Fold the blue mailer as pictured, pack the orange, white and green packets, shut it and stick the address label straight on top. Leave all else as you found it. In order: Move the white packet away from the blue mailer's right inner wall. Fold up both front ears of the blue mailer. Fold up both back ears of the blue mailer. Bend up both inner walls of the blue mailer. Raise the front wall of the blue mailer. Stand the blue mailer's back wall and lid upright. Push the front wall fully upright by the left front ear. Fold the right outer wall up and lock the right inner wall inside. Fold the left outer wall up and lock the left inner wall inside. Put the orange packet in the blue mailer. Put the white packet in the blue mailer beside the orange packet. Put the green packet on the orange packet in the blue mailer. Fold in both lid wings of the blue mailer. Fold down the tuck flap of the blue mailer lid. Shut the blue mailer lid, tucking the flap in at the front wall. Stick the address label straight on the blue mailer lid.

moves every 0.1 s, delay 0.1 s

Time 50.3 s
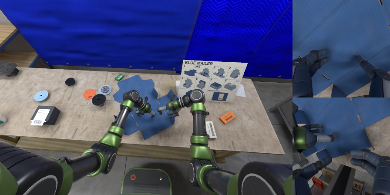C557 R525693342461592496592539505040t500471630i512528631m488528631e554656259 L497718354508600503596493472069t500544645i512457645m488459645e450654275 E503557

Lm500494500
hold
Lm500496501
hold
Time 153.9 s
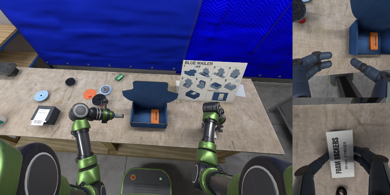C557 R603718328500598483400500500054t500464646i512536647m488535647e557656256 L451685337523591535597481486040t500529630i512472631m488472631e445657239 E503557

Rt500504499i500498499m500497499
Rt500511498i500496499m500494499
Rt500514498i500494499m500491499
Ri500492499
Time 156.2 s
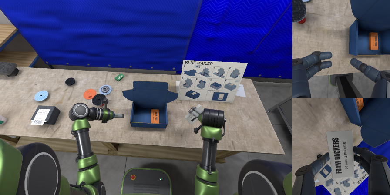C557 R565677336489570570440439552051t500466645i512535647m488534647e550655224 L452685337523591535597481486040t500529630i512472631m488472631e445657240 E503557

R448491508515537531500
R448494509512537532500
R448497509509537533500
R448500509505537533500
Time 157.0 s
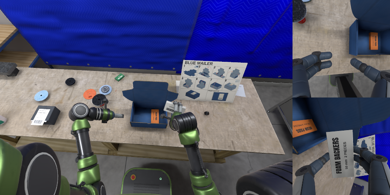C557 R534674343514555582535420548051t500466645i512535647m488534647e558656229 L452685337523591535597481486040t500529630i512472631m488472631e445657240 E503557

R449511510488536534500
R449513511485535533500
R450515511482534532500
R451517511480533532500
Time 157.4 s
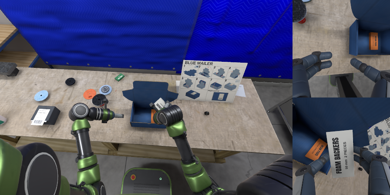C557 R519678346522571567576444534051t500466645i512535647m488534647e553657242 L452685337523591535597481486040t500529630i512472631m488472631e445657239 E503557

R452520511477532531500
R453523511474532530500
R453526512471530528500
R456528511471528526500
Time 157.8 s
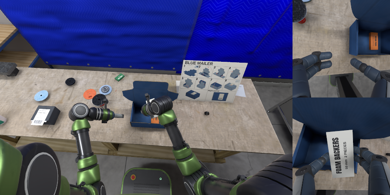C557 R504685349514590541597479512051t500466645i512535647m488534647e547656256 L452685337523591535597481486040t500529630i512472631m488472631e446657239 E503557

R468521508478520519500
R482512504
hold
hold
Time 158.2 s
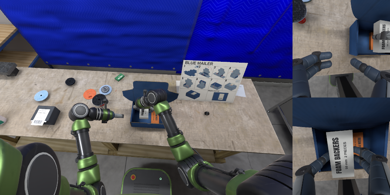C557 R494692351502598518600499494051t500466645i512535647m488534647e544655263 L452685337523591535597481486040t500529630i512472631m488472631e446657239 E503557

hold
hold
R501516503
R501533506
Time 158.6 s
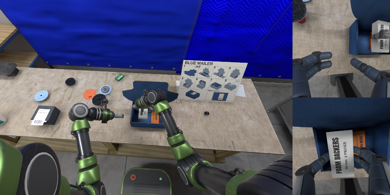C557 R493692352501598517600500493051t500466645i512535647m488534647e544655263 L452685337523591535597481486040t500529630i512472631m488472631e446657239 E503557

R502547505
R502552503
R502548500
R501542499
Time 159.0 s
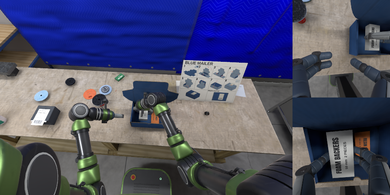C557 R494704353501599517600500493051t500466645i512535647m488534647e544655263 L452685337523591535597481486040t500529630i512472631m488472631e446657239 E503557

R501532498
R501523499
R500513499
R500506499
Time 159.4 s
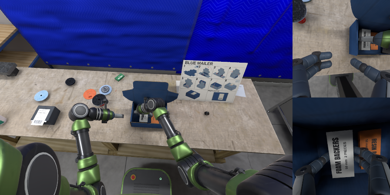C557 R494716353501599517600500494051t500466645i512535647m488534647e544655263 L452685337523591535597481486040t500529630i512472631m488472631e446657239 E503557

hold
hold
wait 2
Rt500508499i500494499m500493499
Rt500503500i500498500m500497500
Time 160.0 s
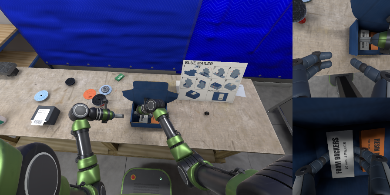C557 R494717353501598517600500494051t500466645i512535647m488534647e544655263 L452685337523591535597481486040t500529630i512472631m488472631e446657239 E503557

Rt500499500i500501500m500501500
Rt500498500i500502500m500502500
Rt500497500i500503500m500503500
Rt500496500i500504500m500504500
Rt500491500i500508500m500508500
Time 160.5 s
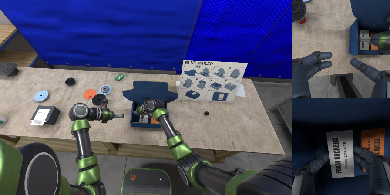C557 R494717353501598517600500494057t500463646i512537647m488537647e544655263 L452685337523591535597481486040t500529630i512472631m488472631e446657239 E503557

Rt500493500i500506500m500506500
Rt500495500
hold
R501497499
R501484499
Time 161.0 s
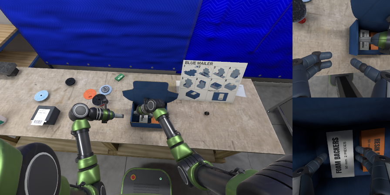C557 R494717353501598517600500494071t500455646i512543647m488543647e544655263 L452685337523591535597481486040t500529630i512472631m488472631e446657239 E503557

R501468498
R501447495
R504435492500500501500
R520437486502500502500
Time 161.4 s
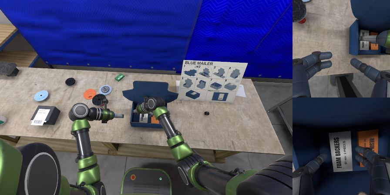C557 R494707353501598518600500494071t500455646i512543647m488543647e545655262 L452685337523591535597481486040t500529630i512472631m488472631e446657239 E503557

R540448481504499504500
R560465476506498505500
R573477473507498506500
R580486471508498507500
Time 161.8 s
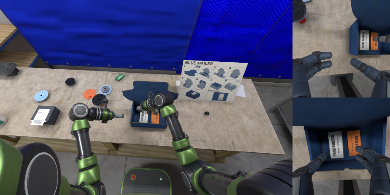C557 R503692349498598521600504494071t500455646i512543647m488543647e549656256 L452685337523591535597481486040t500529630i512472631m488472631e446657239 E503557

R583489471508498507500
R583490471508498507500
R583491471509498506500
R583491471509498506500
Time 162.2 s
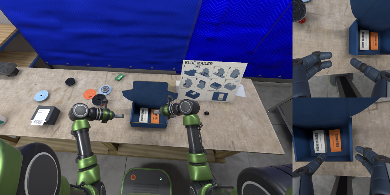C557 R527688340489595529599512498071t500455646i512543647m488543647e552657240 L451685337523591535597481486040t500529630i512472631m488472631e445657239 E503557

R579492473508498506500
R558494479506498505500
R534496488
hold
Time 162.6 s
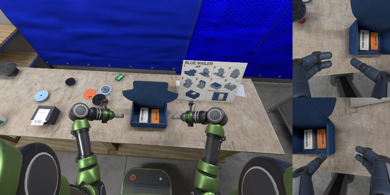C557 R552685332481591537598520502071t500455646i512544647m488543647e548657233 L452685337523591535597481486040t500529630i512472631m488472631e445657240 E503557

hold
hold
hold
B500501501
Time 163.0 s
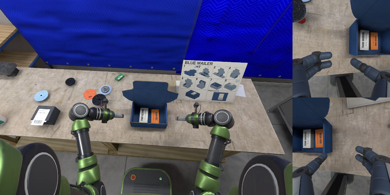C557 R554685331481591538598520502071t500455646i512543647m488543647e548657233 L452685337523591535597481486040t500529630i512472631m488472631e445657239 E503557

B500506509
B499516524
B498528541
B497539555
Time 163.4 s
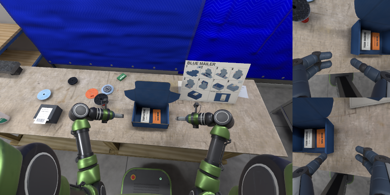C557 R553686331480591538598520502071t500455646i512544647m488543647e543657234 L450685337522591535597482487040t500529630i512472631m488472631e440657239 E503557

B496546565
B495550571
B495549572
B496546568
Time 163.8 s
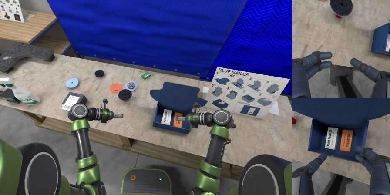C557 R554685331481591537598519502071t500455646i512544647m488543647e546657234 L451685337523591535597481487040t500529630i512472631m488472631e443657237 E503557

B496539558
B497530545
B498519529
B501509514
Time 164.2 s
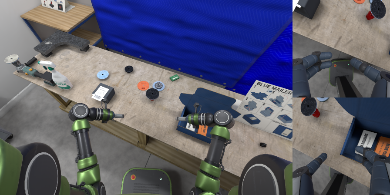C557 R555685331481591537598519502071t500455646i512544647m488543647e550657233 L453685337523591535597480486040t500529630i512472631m488472631e447657239 E503557

B505506512
B512512524
B520523542
B526532557
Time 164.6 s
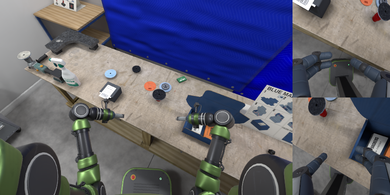C557 R553685332480590538598520502071t500455646i512544647m488543647e544657238 L450685338522591535597482486040t500529630i512472631m488472631e441657242 E503557

B530537566
B532540571
B532540570
B529536565
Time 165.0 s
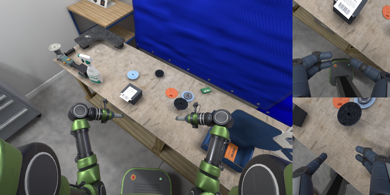C557 R554685331481591537598519502071t500455646i512544647m488543647e548657233 L451686337523591535597481487040t500529630i512472631m488472631e446657239 E503557

B524529555
B517521541
B510512524
hold
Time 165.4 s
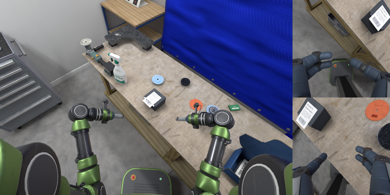C557 R555685330481591537598519502071t500455646i512544647m488543647e549657232 L452685336523591535597480486040t500529630i512472631m488472631e446657238 E503557

hold
hold
hold
hold
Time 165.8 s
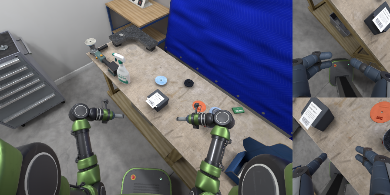C557 R554685331481591538598520502071t500455646i512544647m488543647e548657234 L452685337523591535597481486040t500529630i512472631m488472631e445657239 E503557

hold
hold
hold
hold
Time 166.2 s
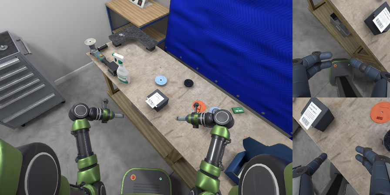C557 R554685331481591537598520502071t500455646i512544647m488543647e549657233 L452685337523591535597481486040t500529630i512472631m488472631e446657239 E503557

hold
hold
hold
hold
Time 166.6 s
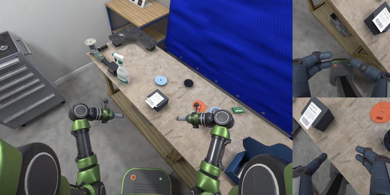C557 R554685331481591538598520502071t500455646i512544647m488543647e548657234 L451685337523591535597481486040t500529630i512472631m488472631e445657240 E503557

R524496506499510499500
R548493514497519498500
R570493520496528497500
R578495523496531497500
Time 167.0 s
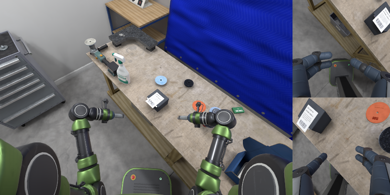C557 R559685333484591538598519495071t500455646i512544647m488543647e549657235 L452685337523591535597481486040t500529630i512472631m488472631e446657239 E503557

R581499524496532496500
R582501524496533496500
R582504524496533496500
R582507524496533496500
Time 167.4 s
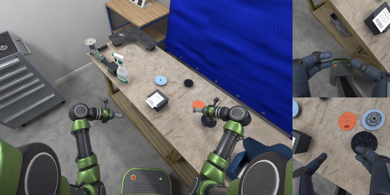C557 R584684340499593536591515462071t500455646i512544647m488543647e553657245 L451685337523591535597481486040t500529630i512472631m488472631e445657239 E503557

R581511524496533495500
R581514525495533495500
R580518525495532495500
R580520525496532496500
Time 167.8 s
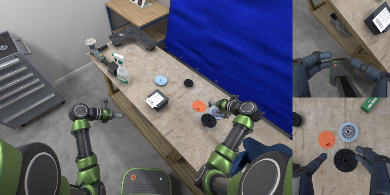C557 R609687348514595529573509433071t500455646i512544647m488543647e561656254 L451685337523591535597481486040t500529630i512472631m488472631e445657239 E503557

R579523524496531496500
R578526524496531496500
R577529524496531495500
R576531524496531495500
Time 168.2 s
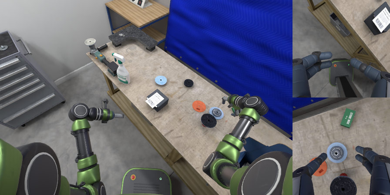C557 R634694355525595517547503412071t500455646i512544647m488543647e572653265 L451685337523591535597481486040t500529630i512472631m488472631e445657239 E503557

R574534524496530495500
R570534522497528495500
R550526516498520496500
R529514508499512497500
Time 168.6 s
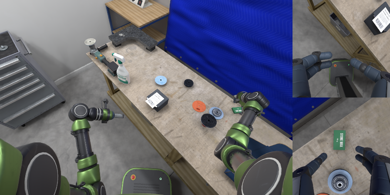C557 R660706363533594501513497401071t500455646i512544647m488543647e588641282 L451685337523591535597481486040t500529630i512472631m488472631e445657239 E503557

hold
hold
hold
hold
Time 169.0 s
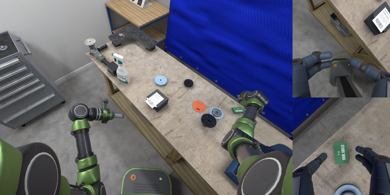C557 R665708364534594499506496400071t500455646i512544647m488543647e589639284 L451685337523591535597481486040t500529630i512472631m488472631e445657239 E503557

R498510500t500504500i500496500m500496500
R498519501t500505500i500495500m500495500
R498524500t500505500
R498523500t500505500i500495500m500495500
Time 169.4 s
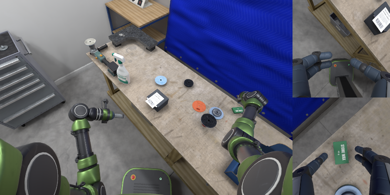C557 R665710364535594499506496400066t500458646i512541647m488541647e590639285 L451685337523591535597481486040t500529630i512472631m488472631e445657239 E503557

R498520499t500505500i500495500m500495500
R498516499t500505500i500495500m500495500
R499511498t500505500i500495500m500495500
Rt500505500i500495500m500495500
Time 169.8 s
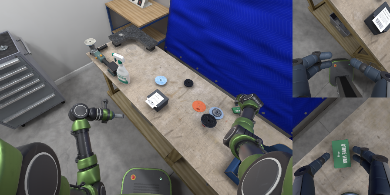C557 R664718364535594498506496400053t500464646i512535647m488535647e592637287 L451685337523591535597481486040t500529630i512472631m488472631e445657239 E503557

Rt500505500i500494500m500494500
R499501499t500505500i500494500
Rt500505500i500494500
Rt500505500i500494500m500494500
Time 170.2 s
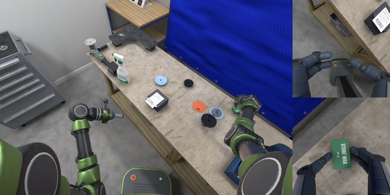C557 R665719365535594498506496400045t500469646i512530647m488533647e592636287 L452685337523591535597481486040t500529630i512472631m488472631e445657239 E503557

Rt500500499i500499500
Ri500499499
Rt500499500m500494500
hold
